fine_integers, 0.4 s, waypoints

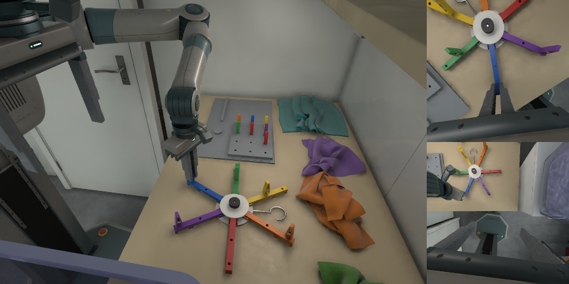R 412 -53 358, 0 0 -100, 0 -100 0, 128. L 506 193 50, 0 1 -100, -33 -94 -1, 11. Base. Camera 753 -278 592, -27 74 -62, 95 32 -3
41178,-5345,35760,31407,-10,-41,12800,50610,19260,5006,-30911,5282,32,1110,0,0,0

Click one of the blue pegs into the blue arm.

41157,-5351,35785,31404,-7,-17,12800,50624,19292,5001,-30913,5274,-6,3010,0,-1,3
